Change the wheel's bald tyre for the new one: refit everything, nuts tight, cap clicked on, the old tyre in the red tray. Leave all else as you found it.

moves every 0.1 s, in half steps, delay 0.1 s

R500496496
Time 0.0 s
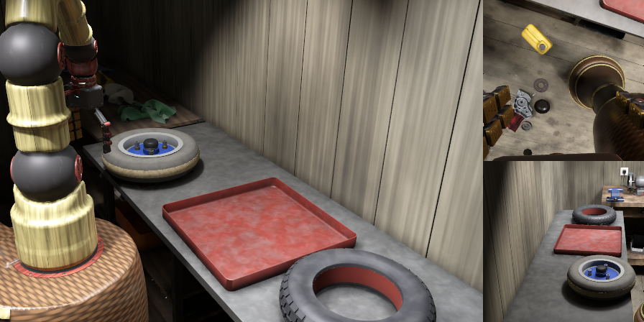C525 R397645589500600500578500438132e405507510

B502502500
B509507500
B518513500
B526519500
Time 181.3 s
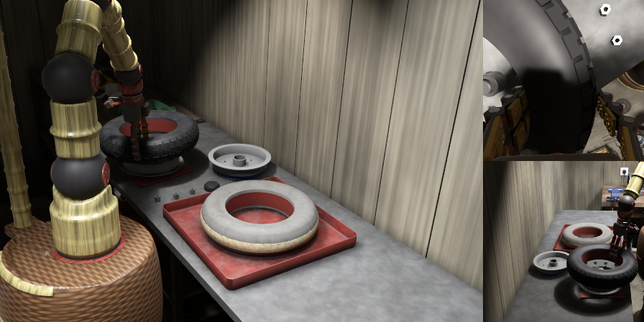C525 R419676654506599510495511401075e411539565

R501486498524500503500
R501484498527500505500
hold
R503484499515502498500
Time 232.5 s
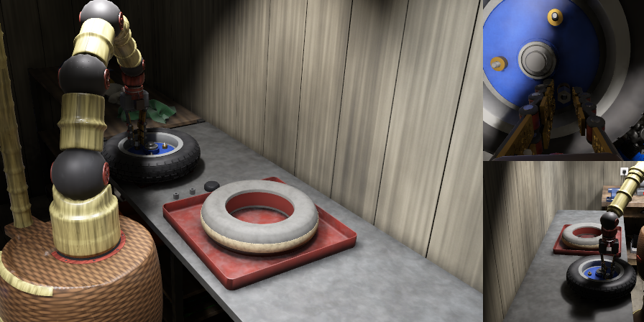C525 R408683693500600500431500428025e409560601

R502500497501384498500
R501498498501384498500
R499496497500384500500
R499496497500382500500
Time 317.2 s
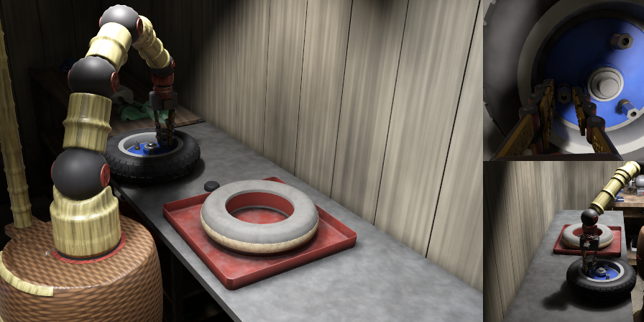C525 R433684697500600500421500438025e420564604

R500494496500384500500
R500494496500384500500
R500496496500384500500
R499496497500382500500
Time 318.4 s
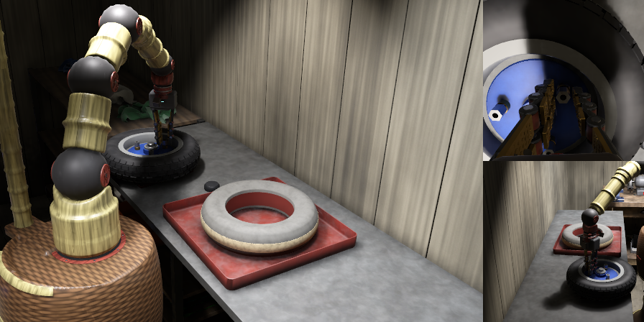C525 R433684697500600500599500514025e420564604

R500496496502384501500
R501496498502384501500
R501496498500384500500
R499496497501384498500
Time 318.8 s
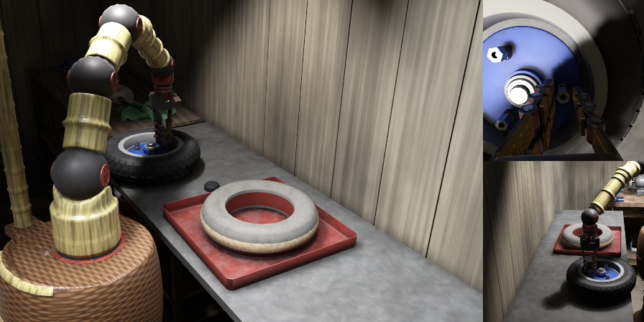C525 R433684697499600500553500585025e420564605

R499496497501382498500
R500496496500382500500
R500496496500384500500
R501496498502384501500
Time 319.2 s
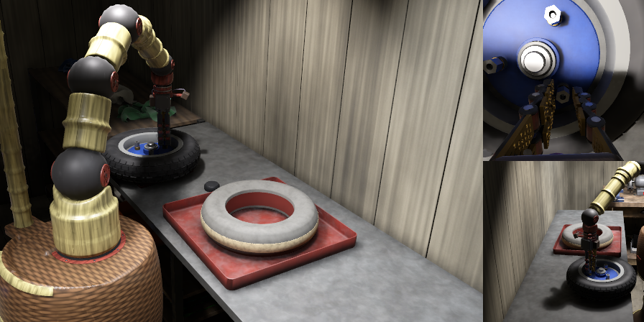C525 R433684697500600500469500595025e420564604

R499496497502392501475
R500496496500432500500
hold
R499496497500496500500
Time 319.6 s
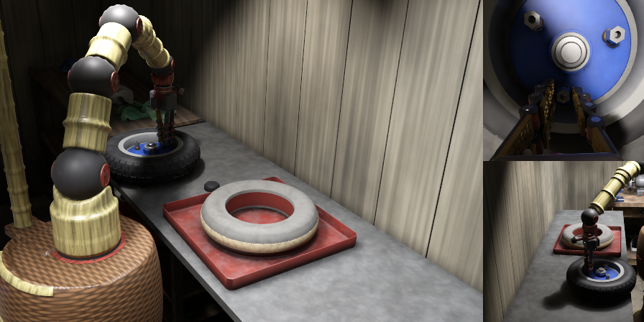C525 R433684697500600500419500559024e420564604

hold
hold
hold
hold
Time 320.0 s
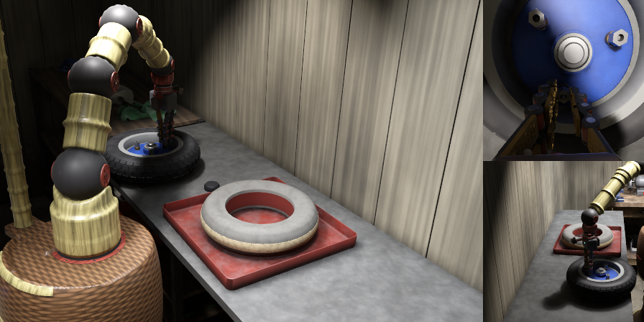C525 R433684697500600500419500559017e420564605

hold
hold
R501496498500548500500
R501496498500598500500
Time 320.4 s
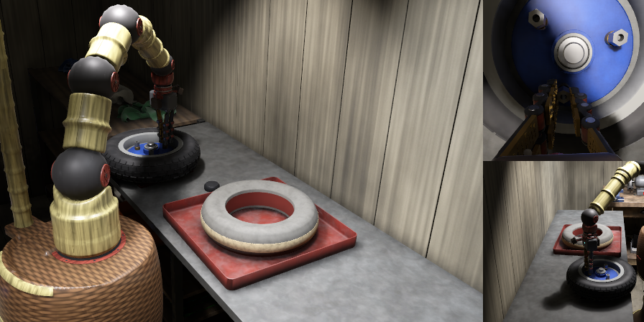C525 R433684697500600499428500569016e420564605

R501496498500616500500
R499496497500616500500
R499496497500618500500
R501496498500618500500
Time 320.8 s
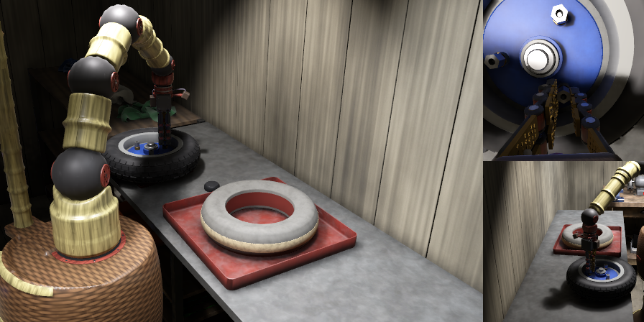C525 R433684697500600500505500600016e420564604

R501496498500618500500
R501496498500618500500
R500496500500618500500
R500496500500618500500
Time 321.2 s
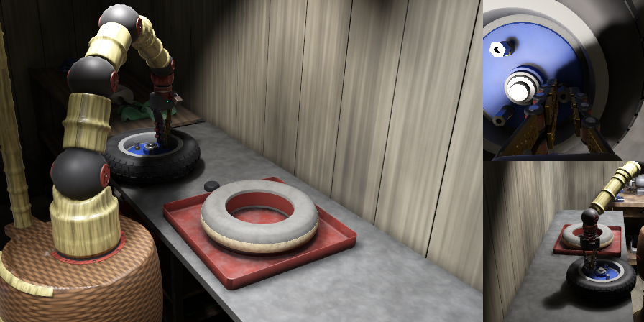C525 R433684697500600500580500560016e420564604

R500496500500618500500
R500496500500618500500
R501496498500618500500
R501496498500616500500
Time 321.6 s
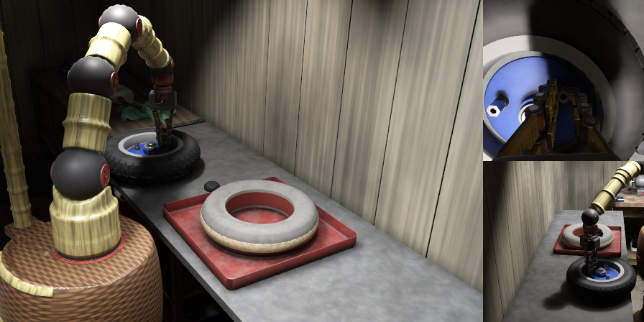C525 R433684697500600500597500477016e420564605

R501496498502616501500
R501496498502618501500
R501496498500618500500
R501496498500618500500
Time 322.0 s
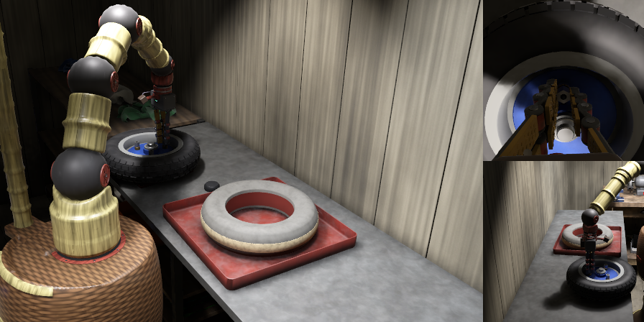C525 R433684697500600500545500411016e420564605

R501496498500618500500
R501496498500618500500
R501496498500616500500
R501496498500616500500
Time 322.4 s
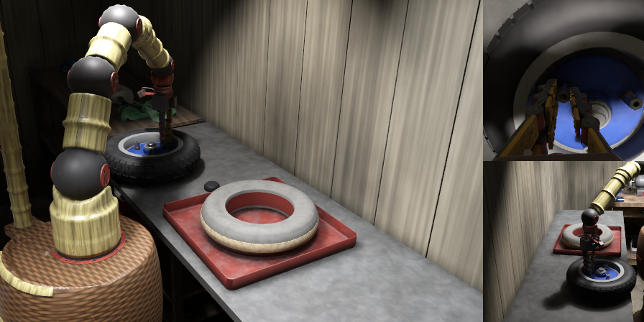C525 R433684697500600500460500408016e420564605

R501496498500616500500
R501496498500610500510
R501496498500570500509
hold
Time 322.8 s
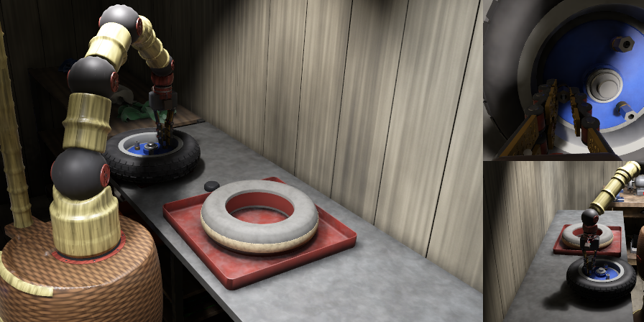C525 R433684697500600500409500458017e420564605

hold
hold
hold
R500496496500492500500
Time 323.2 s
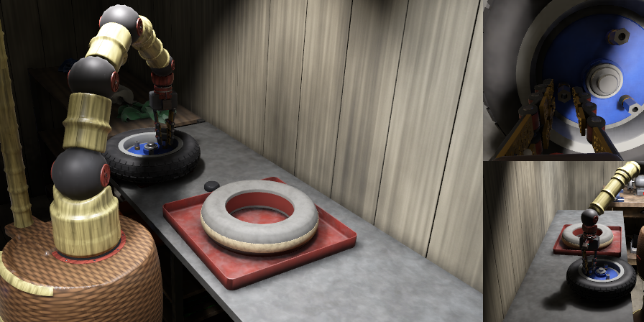C525 R433684697500600500409500459025e420564605

R500496496500452500500
R500496496500408500500
R499496497500388500500
R499494497502384501500
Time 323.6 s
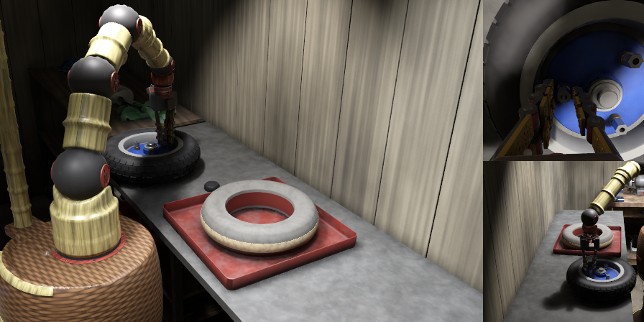C525 R433684697500600500445500417025e420564605

R502494497502384501500
R502496497501384498500
R500498496501382498500
R499496497500382500500
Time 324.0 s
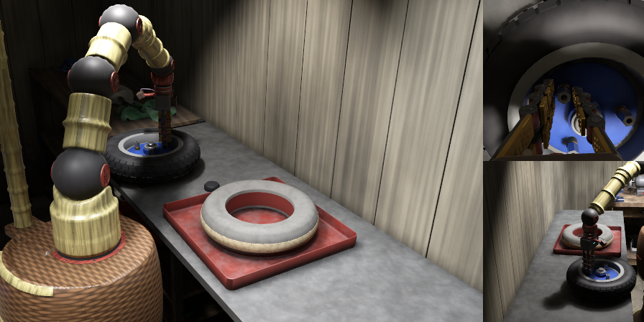C525 R433684697500600500529500404025e420564604

R499496497500384500500
R500496496500384500500
R500496496500384500500
R502496497500384500500
